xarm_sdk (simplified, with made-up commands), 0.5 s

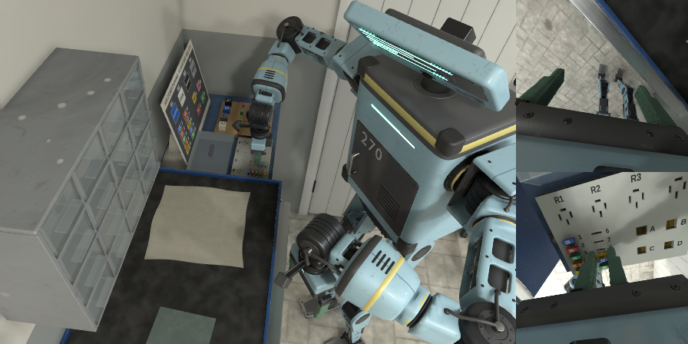R 258 -391 52, 0 1 -100, -50 -86 -1, 18. L 415 208 251, 0 0 -100, 0 -100 0, 110. Base. Camera 727 544 1098, -31 -61 -73, -91 41 5
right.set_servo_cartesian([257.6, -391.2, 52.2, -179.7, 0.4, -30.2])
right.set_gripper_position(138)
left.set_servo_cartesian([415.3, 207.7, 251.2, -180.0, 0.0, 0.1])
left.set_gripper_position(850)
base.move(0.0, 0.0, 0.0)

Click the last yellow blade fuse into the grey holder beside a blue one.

right.set_servo_cartesian([257.6, -388.7, 47.1, -179.7, 0.4, -30.2])
right.set_gripper_position(0)
left.set_servo_cartesian([415.0, 207.5, 251.3, -180.0, 0.0, 0.1])
base.move(-0.1, 0.0, 0.0)
